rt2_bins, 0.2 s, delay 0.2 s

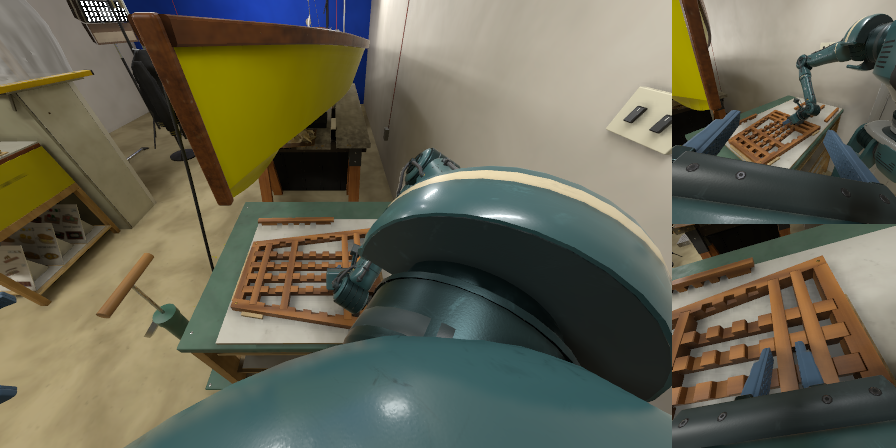R 297 -407 41, 47 -61 -64, -80 -61 0, 30. L 446 97 335, -25 -97 -7, -94 26 -21, 110. Base. Head -53 43. Camera 79 -66 613, 44 -58 -69, -80 -60 0

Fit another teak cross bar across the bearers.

0 121 127 148 128 128 121 185 128 128 128 128 128 128 0 128 128 128 128 128
